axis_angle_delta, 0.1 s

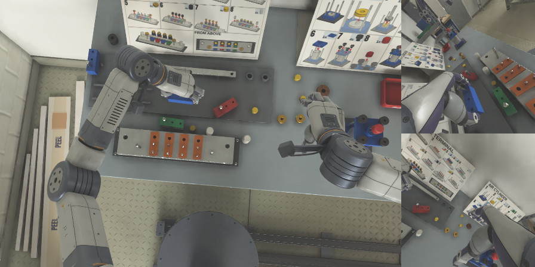R 498 -162 264, 0 0 -100, 100 1 0, 96, tips 15 -12 123, 21 106 124, 4 106 125, -13 107 122, -28 104 102. L 581 153 106, 0 0 -100, 4 100 0, 66, tips 15 -6 125, 23 -88 126, 6 -88 125, -10 -42 56, -22 -41 51. Camera 325 86 1078, 16 0 -99, 9 -100 1

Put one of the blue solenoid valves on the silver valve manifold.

right position: 0.0 0.1 0.0; thumb: 0.0 0.0 0.0; index: 0.0 0.0 0.0; middle: 0.0 0.0 0.0; ring: 0.0 0.0 0.0; little: 0.0 0.0 0.0
left position: -2.6 1.4 1.3; rotation: 0.00 0.00 1.00 17.5; gripper: 5.2; thumb: 0.1 -2.4 -0.2; index: -0.1 1.4 0.0; middle: 0.1 1.2 -0.1; ring: 0.0 0.0 0.0; little: 0.0 0.0 0.0
